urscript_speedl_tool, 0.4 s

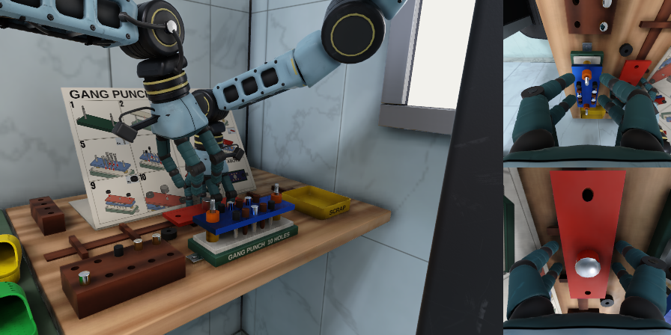R -85 275 695, 0 100 0, 66 0 -75, 78, tips 19 -47 131, 19 47 131, -19 47 131, -19 -47 131. L -81 154 514, 24 95 21, -66 0 75, 33, tips 19 25 131, 19 -25 131, -19 -25 131, -19 25 131. Base. Camera 295, 1 25 97, 100 -3 0

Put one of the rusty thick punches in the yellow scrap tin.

speedl(in_tool([0.001, 0.001, -0.105, 0.00, 0.00, 0.00]), a=5) # right
rq_move(78) # right
set_thumb([0.000, 0.000, 0.000]) # right
set_index([0.000, 0.000, 0.000]) # right
set_middle([0.000, 0.000, 0.000]) # right
set_ring([0.000, 0.000, 0.000]) # right
speedl(in_tool([0.000, 0.000, 0.000, 0.00, 0.00, 0.00]), a=5) # left
rq_move(178) # left
set_thumb([0.000, 0.000, 0.000]) # left
set_index([0.000, 0.000, 0.000]) # left
set_middle([0.000, 0.000, 0.000]) # left
set_ring([0.000, 0.000, 0.000]) # left
set_base([0.000, 0.000, 0.000])
